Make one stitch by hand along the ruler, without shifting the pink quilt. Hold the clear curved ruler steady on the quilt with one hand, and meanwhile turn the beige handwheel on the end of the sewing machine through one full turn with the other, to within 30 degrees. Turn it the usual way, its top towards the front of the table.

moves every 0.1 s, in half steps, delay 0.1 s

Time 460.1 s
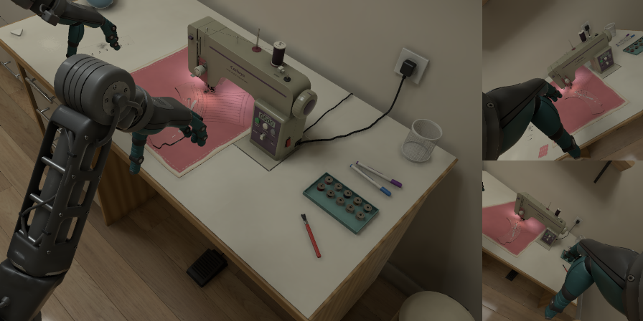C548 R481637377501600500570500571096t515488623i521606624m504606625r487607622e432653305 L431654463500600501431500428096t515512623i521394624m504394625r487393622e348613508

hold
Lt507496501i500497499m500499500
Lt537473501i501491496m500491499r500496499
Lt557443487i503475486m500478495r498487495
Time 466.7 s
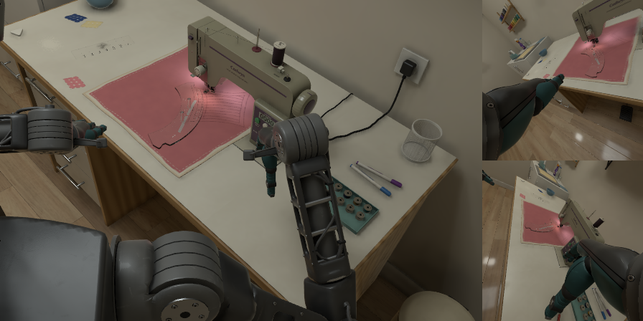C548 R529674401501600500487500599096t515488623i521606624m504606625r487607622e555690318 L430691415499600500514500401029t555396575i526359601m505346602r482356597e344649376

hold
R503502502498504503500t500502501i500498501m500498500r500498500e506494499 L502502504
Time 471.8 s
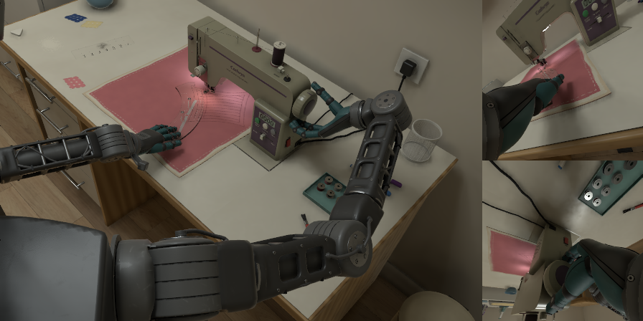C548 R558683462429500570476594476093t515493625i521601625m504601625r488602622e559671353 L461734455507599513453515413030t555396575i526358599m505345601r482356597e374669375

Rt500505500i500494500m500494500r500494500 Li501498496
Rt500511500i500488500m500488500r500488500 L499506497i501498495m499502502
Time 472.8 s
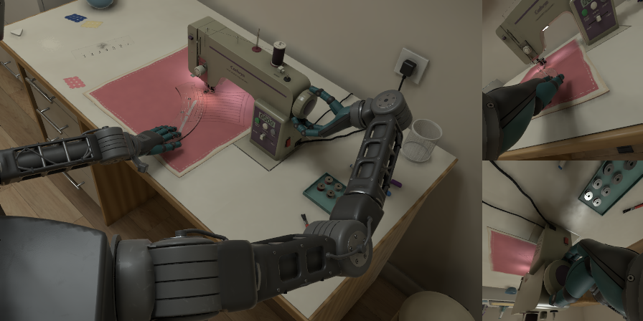C548 R558682462429500570476594476068t515505625i521588625m504589625r488586622e559671353 L461735454507599514453516413032t555396575i527356596m504344598r482354596e374670375

Rt502534495 Lm500505506
Li499501502m500506507
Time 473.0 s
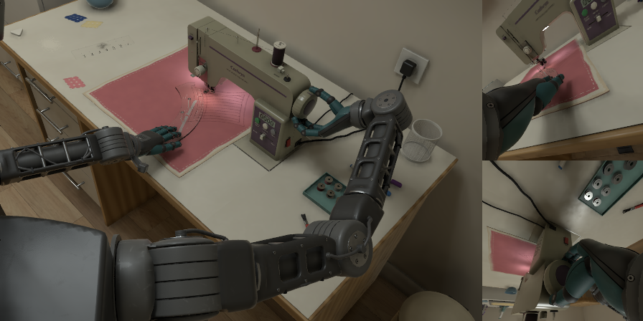C548 R558682462429500570476594476068t515505625i521588625m504589625r488585622e559671353 L461735454507599514453516413032t555396575i527356596m504344599r482354596e374670375

R498502499507500493500
R501502498518500481500 Li499501501m500507508
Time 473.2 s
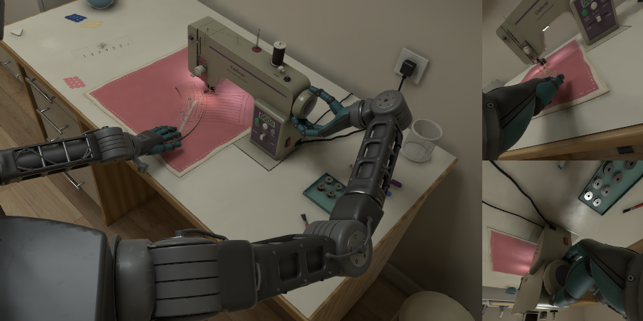C548 R558682462429500570476594476068t515505625i521588625m504588625r488584622e559671353 L461735455508599514453516413031t555396575i527356597m504344599r482354596e374670375

R501502498539500461500 Li500500499m500507508
R501502498554502445500 Li500500499m500507509r500501501
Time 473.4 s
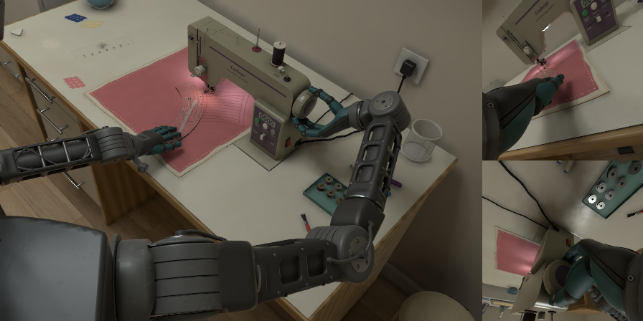C548 R558682462429500570485598485068t515505625i521588625m504588625r488584622e559672351 L461735455508599514453516413031t555396575i527356597m504345600r482354597e374670375

R502502497561502438500 Li500501501m500508509r500501501
R502502497564500437500 Lm500507508r500502501
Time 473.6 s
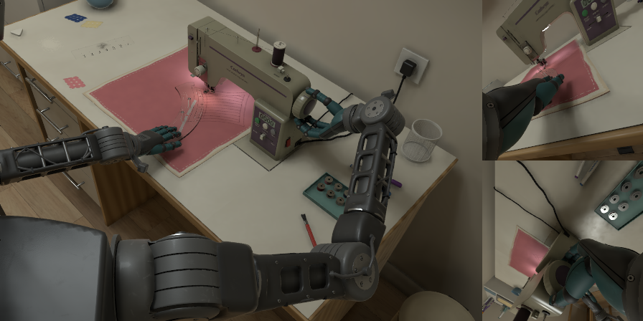C548 R558682462429500570506600506068t515504625i521587625m504588625r488584622e561675344 L461735455508599514453516413031t555396575i527356596m504344600r482354597e374670375

R502502497564500437500 Li500500501r500502502
R502502497564502437500 Lr500502502
